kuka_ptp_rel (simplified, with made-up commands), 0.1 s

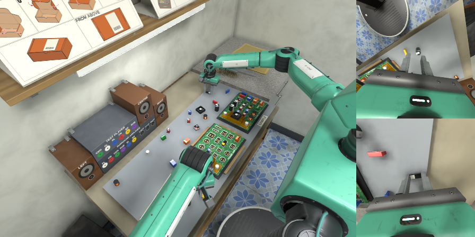R joints 85 47 -98 68 -89 78 -80, 704 -416 34, 0 0 -100, 98 19 0, 31. L joints 96 59 -90 142 -84 91 -138, 362 217 168, 0 0 -100, 66 75 0, 29. Torso joints 645. Base. Camera 199 467 867, 45 -52 -73, -78 -62 -4

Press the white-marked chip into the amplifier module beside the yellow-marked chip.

R: GRIP(0.4)
